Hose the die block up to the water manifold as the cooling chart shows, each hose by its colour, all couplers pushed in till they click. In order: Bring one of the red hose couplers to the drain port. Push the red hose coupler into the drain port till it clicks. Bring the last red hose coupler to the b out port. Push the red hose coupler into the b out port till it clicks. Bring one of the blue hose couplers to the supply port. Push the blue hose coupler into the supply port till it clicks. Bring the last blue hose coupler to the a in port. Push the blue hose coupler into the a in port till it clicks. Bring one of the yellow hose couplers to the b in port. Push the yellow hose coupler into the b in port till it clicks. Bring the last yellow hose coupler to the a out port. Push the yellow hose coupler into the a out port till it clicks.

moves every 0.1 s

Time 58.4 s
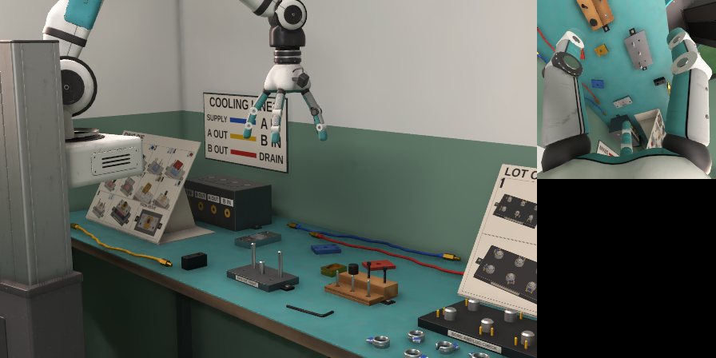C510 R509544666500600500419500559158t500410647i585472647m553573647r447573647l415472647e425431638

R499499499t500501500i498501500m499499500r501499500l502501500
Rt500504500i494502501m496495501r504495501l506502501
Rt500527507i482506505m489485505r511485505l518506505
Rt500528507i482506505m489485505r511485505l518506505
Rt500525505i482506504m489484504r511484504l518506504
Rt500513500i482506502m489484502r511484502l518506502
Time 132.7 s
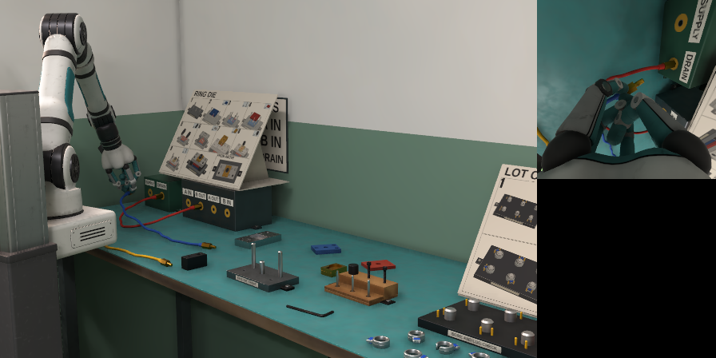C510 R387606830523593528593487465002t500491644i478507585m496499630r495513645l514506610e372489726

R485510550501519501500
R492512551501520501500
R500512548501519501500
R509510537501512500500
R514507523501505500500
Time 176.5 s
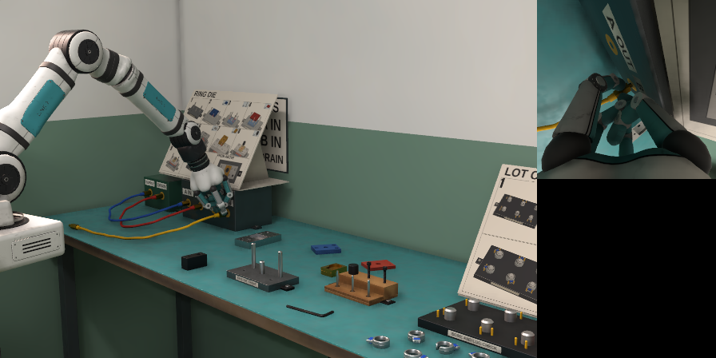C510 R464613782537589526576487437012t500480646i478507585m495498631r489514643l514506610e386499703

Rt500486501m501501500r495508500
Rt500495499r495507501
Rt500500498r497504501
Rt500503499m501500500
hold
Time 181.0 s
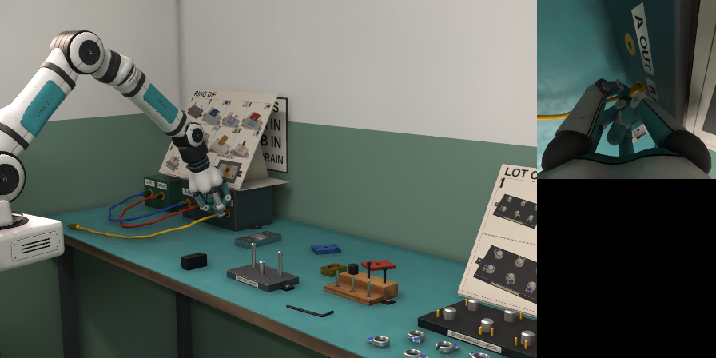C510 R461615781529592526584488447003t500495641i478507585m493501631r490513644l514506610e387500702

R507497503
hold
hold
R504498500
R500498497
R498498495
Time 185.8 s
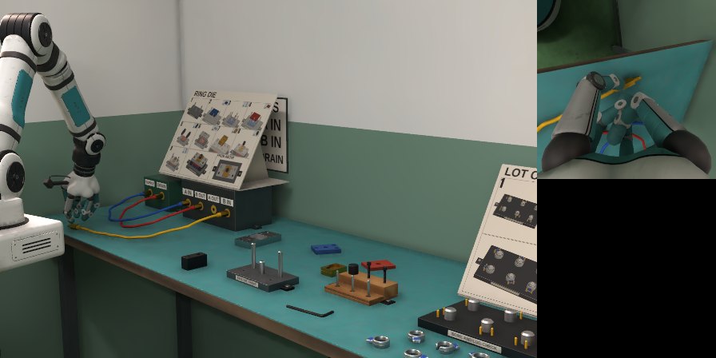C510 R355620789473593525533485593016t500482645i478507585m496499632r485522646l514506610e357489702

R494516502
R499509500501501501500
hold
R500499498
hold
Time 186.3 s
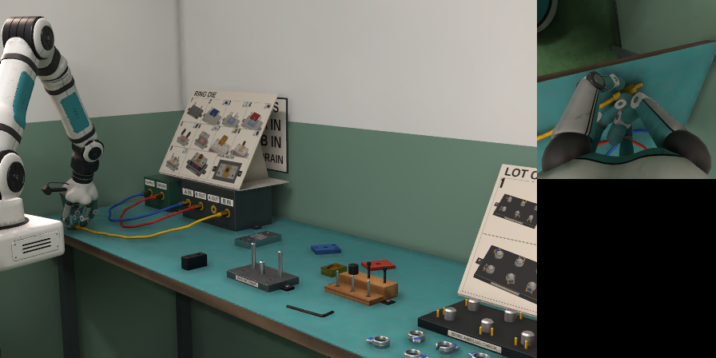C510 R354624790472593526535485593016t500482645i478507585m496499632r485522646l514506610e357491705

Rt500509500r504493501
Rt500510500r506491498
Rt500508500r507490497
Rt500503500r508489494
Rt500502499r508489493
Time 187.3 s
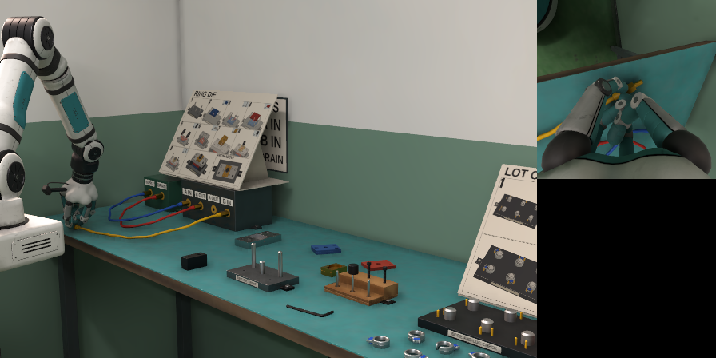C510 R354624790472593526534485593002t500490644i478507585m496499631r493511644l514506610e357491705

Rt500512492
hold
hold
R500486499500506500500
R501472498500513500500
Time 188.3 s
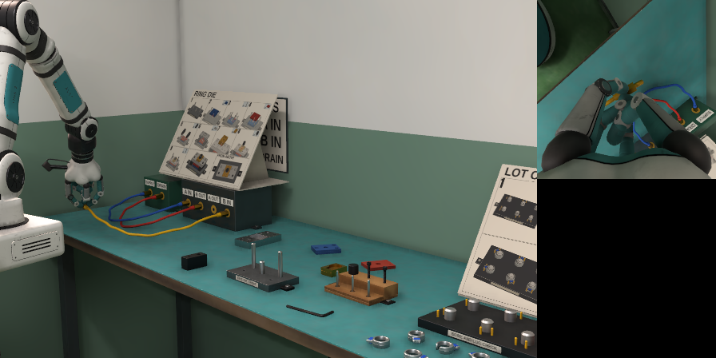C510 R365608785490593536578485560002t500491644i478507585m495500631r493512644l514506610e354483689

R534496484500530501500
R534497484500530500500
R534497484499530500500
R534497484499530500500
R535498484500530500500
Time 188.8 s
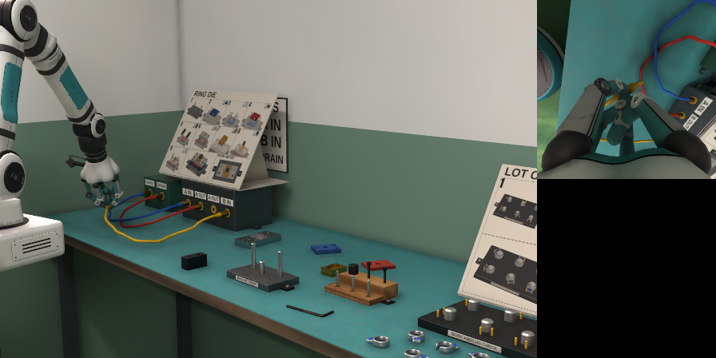C510 R384607777509593536599487510002t500492644i478507585m495500631r493512644l514506610e355481683

R539498486500530500500
R543499490500530501500
R549501497500527500500
R552503504500523500500
R553504510500519500500
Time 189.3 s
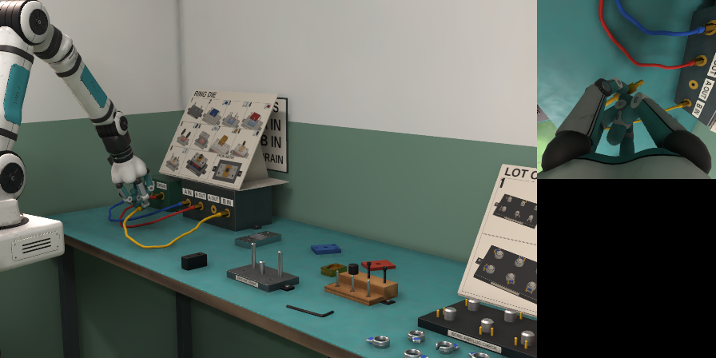C510 R409607776523593528592489463002t500491644i478507585m495500631r494512644l514506610e360483687

R553505513500516500500
R553505514500514500500
R552505514500514500500
R551506516500513499500
R547507518500510499500
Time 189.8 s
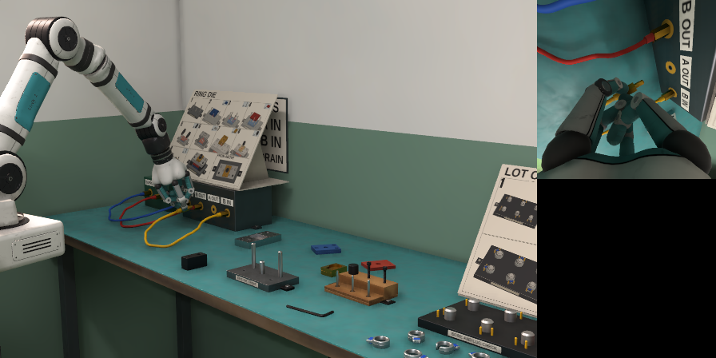C510 R437611785529593521580489441002t500491644i478507585m495500631r493512644l514506610e373492700

R537507517500506500500
R525506514
R512502507501501499500
R504500501
hold
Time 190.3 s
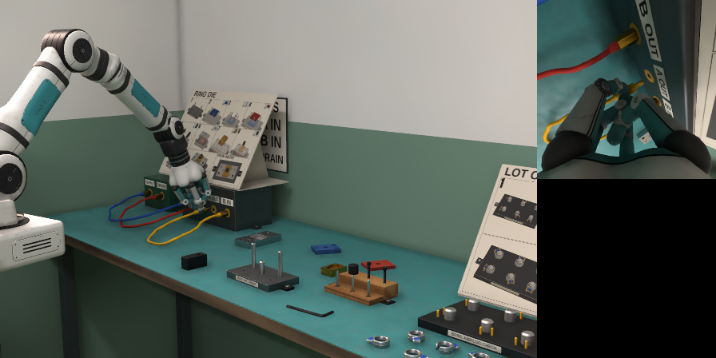C510 R446613790530593520577489437002t500492644i478507585m495500631r493512644l514506610e380499706

hold
R501500501
R503501503
R504502503
R505501502
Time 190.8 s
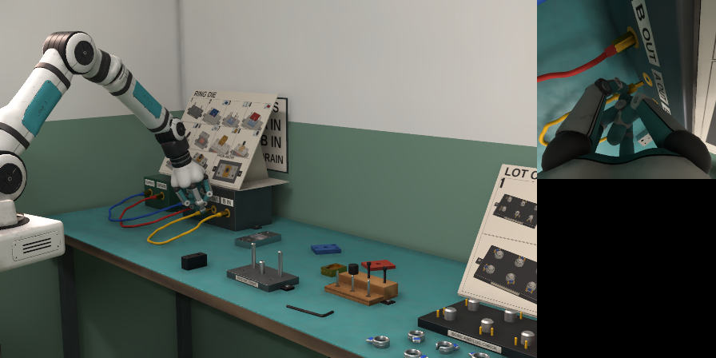C510 R448614791530593520577489437002t500491644i478507585m495500631r493512644l514506610e380500708

R505500502
R504499502
R503499502
R503499502
R502499501
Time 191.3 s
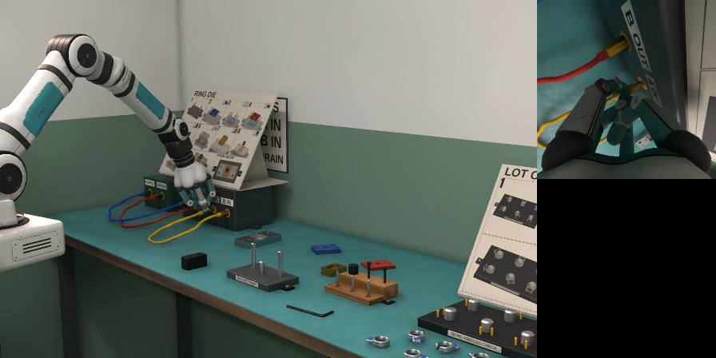C510 R449615793530593520577489437002t500491644i478507585m495500631r493512644l514506610e382502709

hold
hold
R501498498502500498500
R502497498503500496500
R502497498504500495500
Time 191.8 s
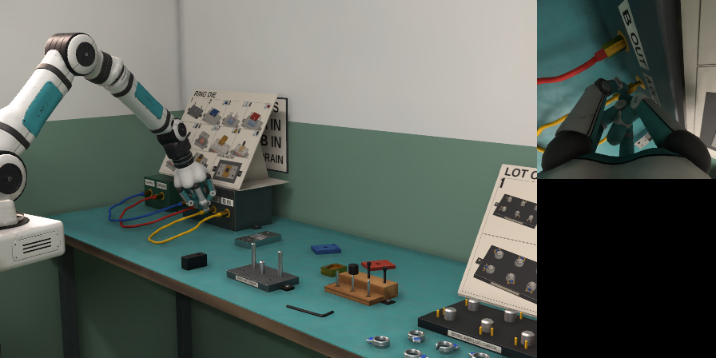C510 R450614793534591523577488437002t500491644i478507585m495500631r493512644l514506610e381501708

R502497499504500496500
R504498500
R505498501
R506498502
R506498503
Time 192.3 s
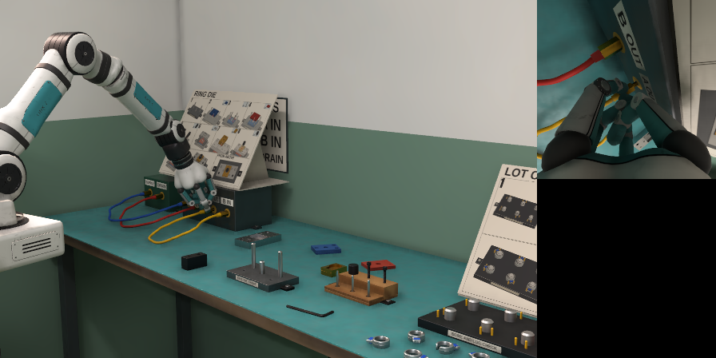C510 R451614794536590525576487437002t500491644i478507585m495500631r492511644l514506610e381500708

hold
R503499500
Rt500505498
Rt500510493
Rt500496499r498503499
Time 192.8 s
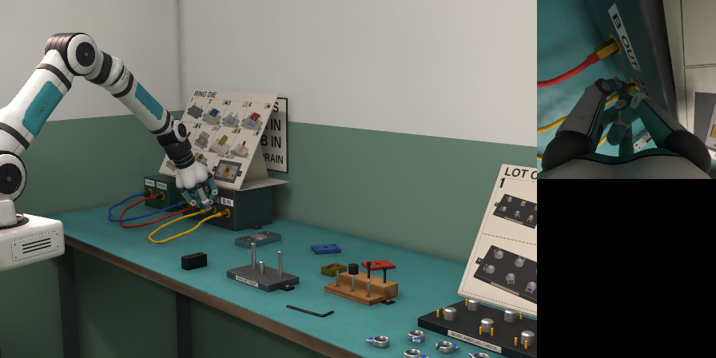C510 R452614794536590525576487437003t500490645i478507585m495499631r491511643l514506610e381501708

Rt500486503r496507500
Rt500486503r497507500
Rt500487502r495509501
Rt500491500r496506503
Rt500498498r497503503
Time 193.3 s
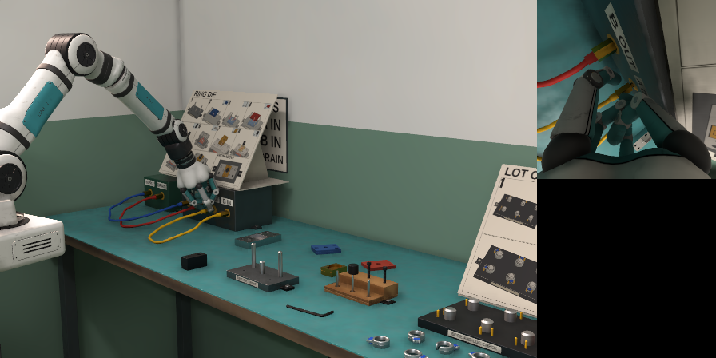C510 R452614794536590525576487437020t500473647i478507585m496499632r487519644l514506610e381501708

Rt500504497
Rt500507497r500499501
Rt500506497
Rt500504497
Rt500503497
Rt500503497
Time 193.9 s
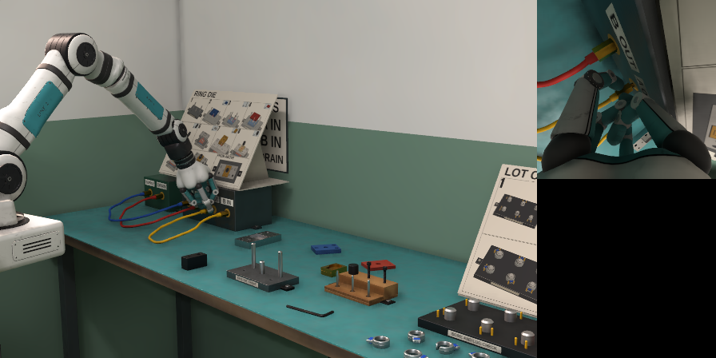C510 R452614794536590525576487437016t500481641i478507585m496499632r485520646l514506610e381501708

Rt500503497
R499499499500499500500t500503497
R496501496499497500500
R493502493499494501500
R491503492499493502500
R492502493498493502500
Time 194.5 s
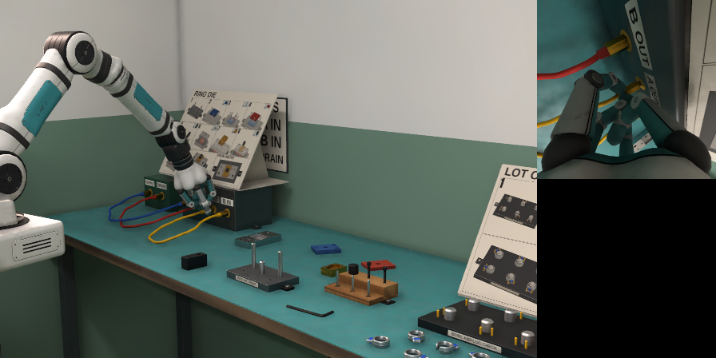C510 R450615792533591527581487443014t500484638i478507585m496499632r485520646l514506610e381500707

R495501496499495501500
R498500498
R500499499500500500500
R500499499
hold
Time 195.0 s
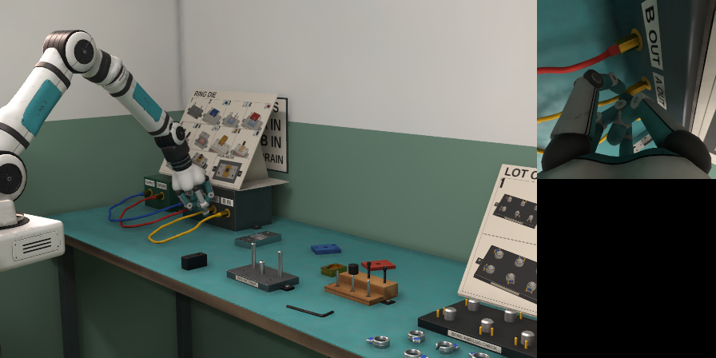C510 R448615792531591527583487446014t500484638i478507585m496499632r485520646l514506610e381499706

Rt500499501
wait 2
Rt500499501
hold
Rt500499501
Rt500499501
Rt500499502
hold
Rt500499502
Rt500499502
Rt500498502
Rt500498502
Rt500498502
hold
Rt500499501
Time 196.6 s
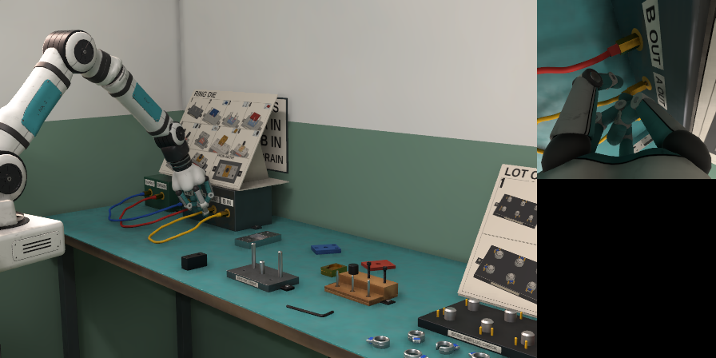C510 R448615792531591527583487446018t500478645i478507585m496499632r485520646l514506610e381499706

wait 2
Rt500512500r505494500
Rt500521491r510487492
Rt500528478r510487492
Rt500526476r509487491
Rt500524481r508487490
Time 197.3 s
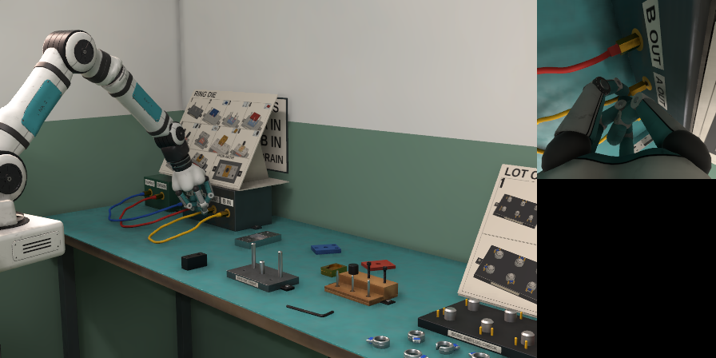C510 R448616792531591527583487446003t500493639i478507585m493501630r492512643l514506610e381499706

hold
hold
Rt500520483r507485489
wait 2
R501498501
R501497502
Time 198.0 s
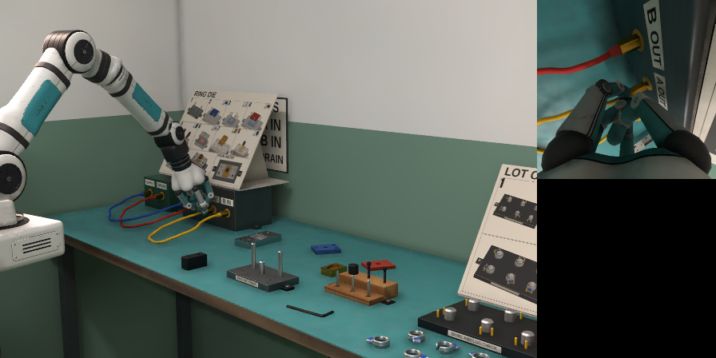C510 R448615792531591527583487446002t500496640i478507585m493503631r492514643l514506610e381499707

R503497503
R505498503
R505498503
hold
hold
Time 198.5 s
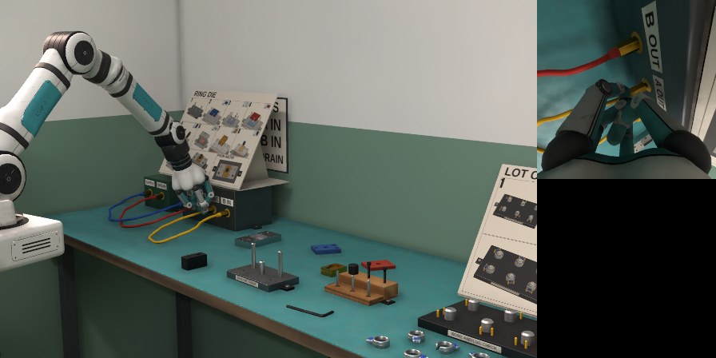C510 R448615793531592526583487446003t500497640i478507585m492503631r492514643l514506610e381500707

hold
R505497502
R507496502
R508497503
R509497505
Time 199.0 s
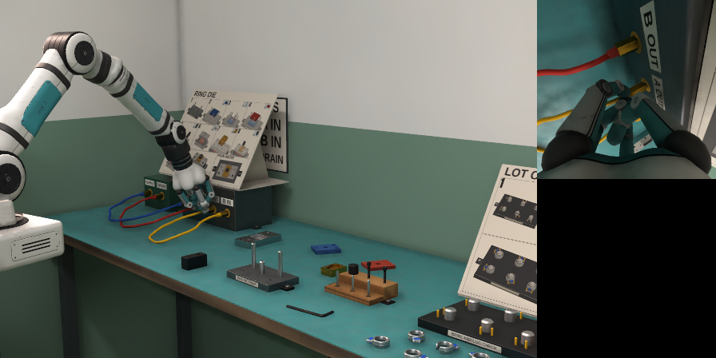C510 R448615793530592526584487446003t500496640i478507585m492503631r492514643l514506610e381500707

R510497506
R509497505
R508497504
hold
hold
R504498501
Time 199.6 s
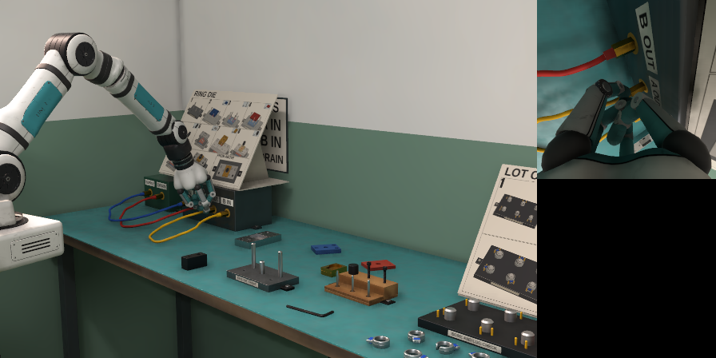C510 R449615793530592526584488447003t500496640i478507585m492503631r492514643l514506610e382501708

R500498498
R497498496
R496498494
R496498494
hold
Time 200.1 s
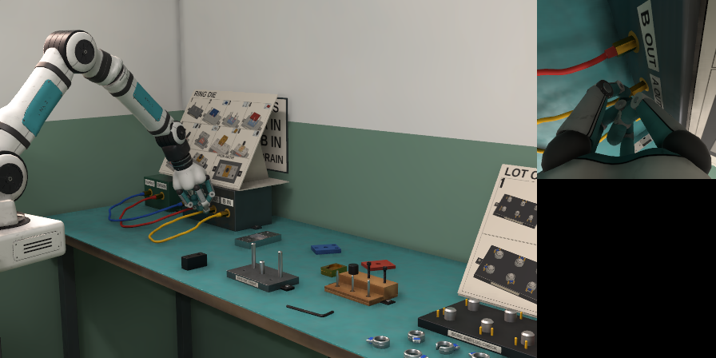C510 R449615793531591527583487446002t500497640i478507585m492503631r493515643l514506610e381499706

hold
hold
Rt500505494r498501498
Rt500487503r495506499
Rt500487503
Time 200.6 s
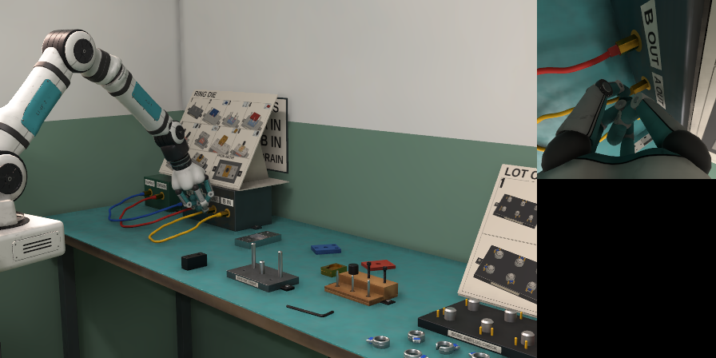C510 R448615792531591527583487446003t500496640i478507585m492503631r494515641l514506610e380499706

Rt500491501r493507501
Rt500498498r493505504
Rr495502504
Rt500501498r498499503
Rr499499502
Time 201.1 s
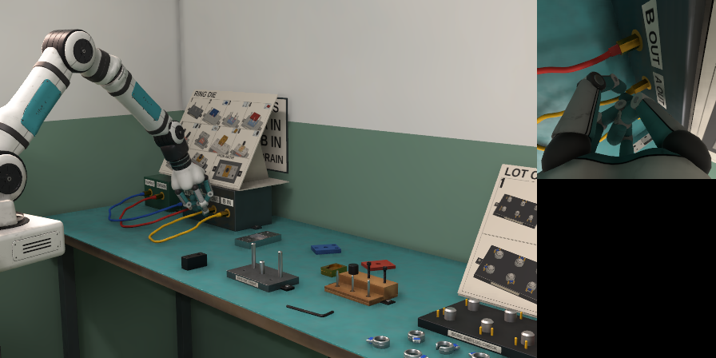C510 R448615792531591527583487446014t500486640i478507585m496499632r485522645l514506610e380499706

Rt500501500
hold
Rt500500501
hold
R500497498t500499501
R498489496t500499501
R495479493t500499501
R487470486499500501500t500499502
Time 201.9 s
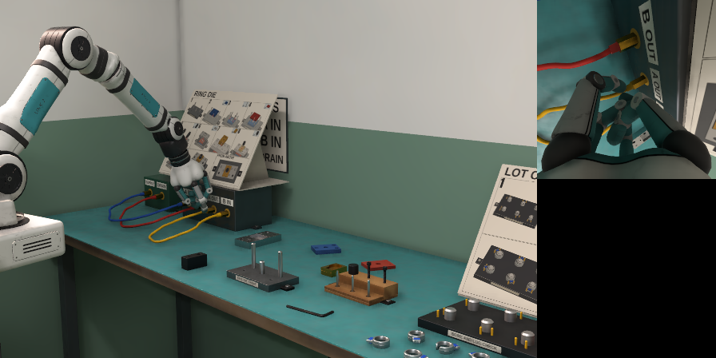C510 R447611790531591527583487446015t500485642i478507585m496499632r484522646l514506610e379496704

R479468480498500502500t500499501
R470475473496501503500t500502497
R465485469494501503500t500501497
R462491467494501504500t500501497
R461493466494501505500t500502497
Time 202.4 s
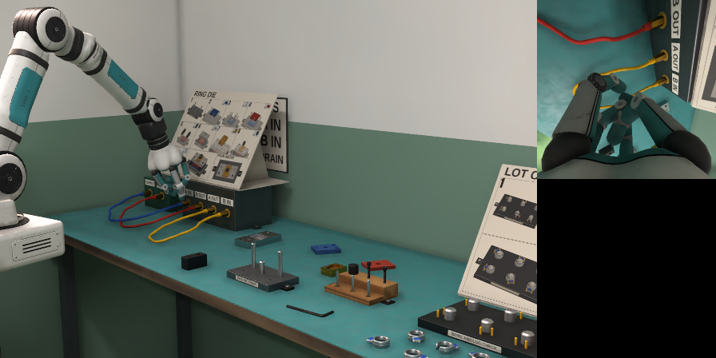C510 R433600778528594521583487446014t500486640i478507585m496499632r484522646l514506610e368486691

R461493466493501505500
R462493466493501504500
R462493467494501504500
R463493468494501504500
R468494473495501504500
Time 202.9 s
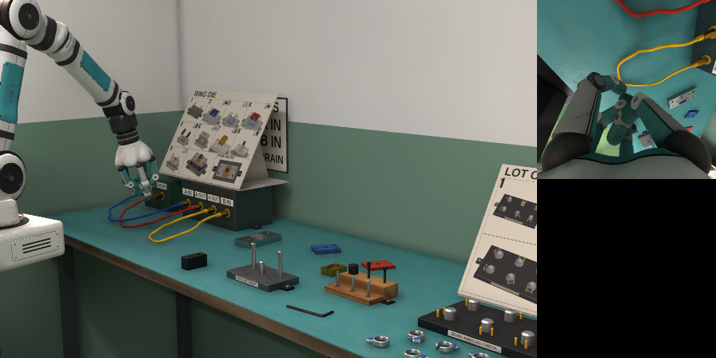C510 R412596760522597510583487446014t500487638i478507585m496500632r484522646l514506610e357480677

R476496479496501504500
R487498488
hold
R500500498499500500500
Rt500501500
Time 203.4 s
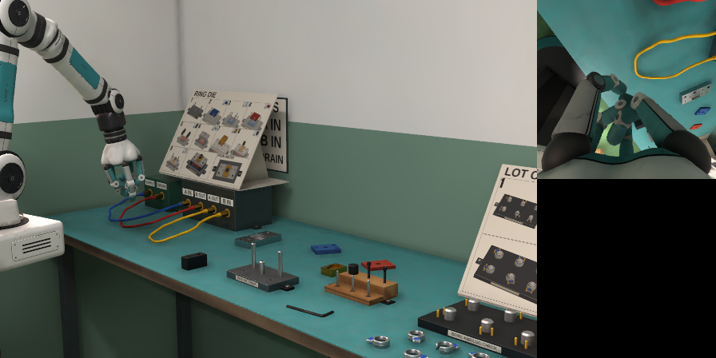C510 R403595753518598505583487446014t500487638i478507585m496500632r484522646l514506610e354478673

hold
R501499499
B506502500
Rt500501500 B517505500
Rt500500501 B530508500
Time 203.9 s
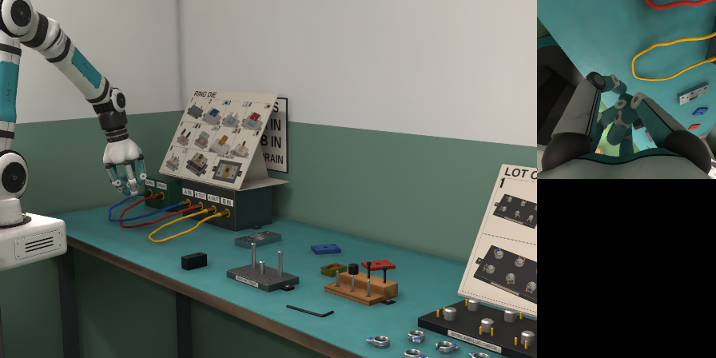C510 R405595757519598505583487446013t500487639i478507585m496500632r484522646l514506610e355478676

B539510500
B546512500
Rt500499501 B549513500
B549513500
Rt500499501 B545512500
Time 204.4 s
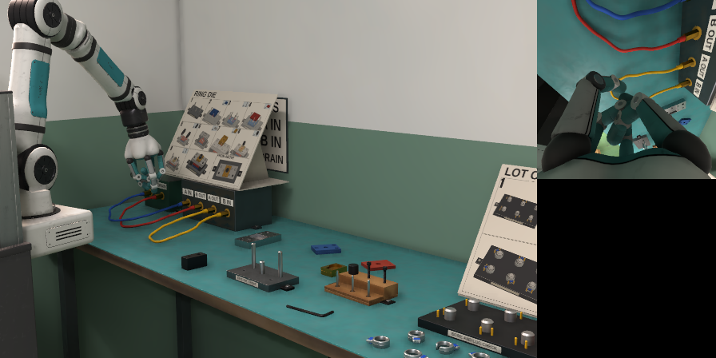C510 R415595781518598505583487446014t500486641i478507585m496500632r484522646l514506610e364478699

Rt500499501 B538511500
Rt500499502 B529508500
Rt500498502 B518505500
Rt500499501
Rt500502497
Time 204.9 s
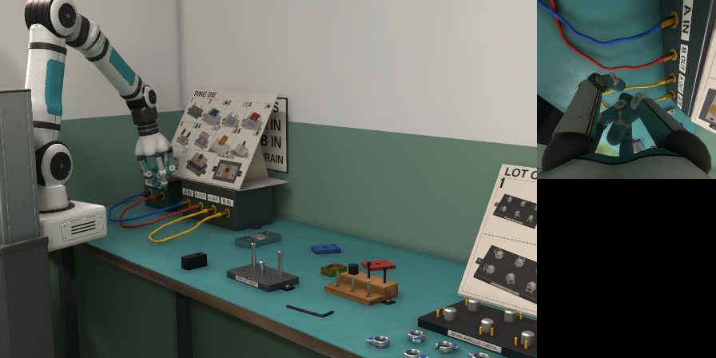C510 R419595792518598505583487446015t500484643i478507585m496499632r484522646l514506610e369478711

Rt500502497
Rt500502497
Rt500502497
hold
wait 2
R500498499
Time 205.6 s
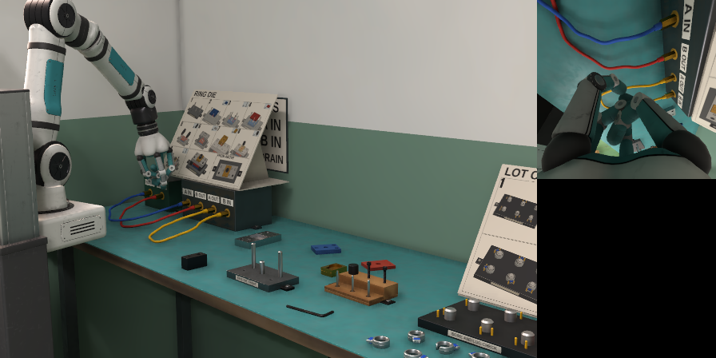C510 R419595792518598505583487446014t500487638i478507585m496500632r484522646l514506610e369478712

R500494499e500495500
R500489499e500489500
R501484499e500484501
R501481498e500481500
R500476498e499479499
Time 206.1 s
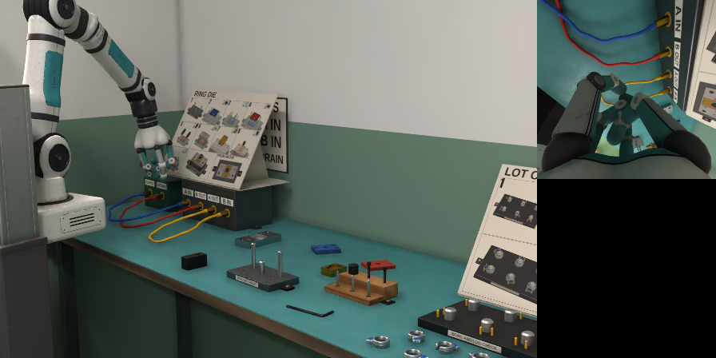C510 R419590792518598505583487446014t500487638i478507585m496500632r484522646l514506610e369472712

R500472499e499478497
R500473499t500501500e499479498
R500477499e500479500
R500479499e500479501
R501479499e500479501
